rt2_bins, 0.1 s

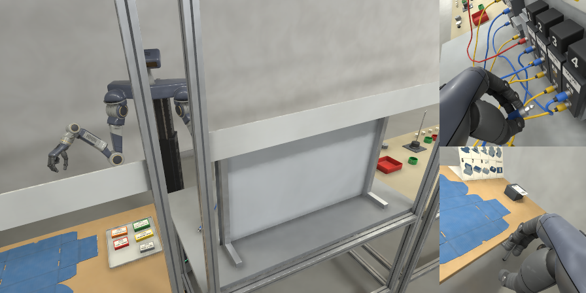R 411 -453 1102, 32 8 -94, 78 -60 21, 28, tips 15 25 124, 24 68 125, 6 68 125, -10 40 66, -21 39 59. L 413 653 1047, 27 13 -95, 43 -90 0, 9, tips 15 -34 124, 23 -58 125, 7 -58 125, -11 -43 56, -22 -42 51. Base. Camera 1693 519 1917, -88 -6 -48, -5 100 -5

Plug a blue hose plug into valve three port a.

0 128 128 128 128 128 128 182 128 128 128 128 128 128 128 128 128 128 128 128 128 128 128 121 142 121 129 126 128 255 128 128 128 128 128 128 128 129 128 128 128 128 128 128 128 128 128 128
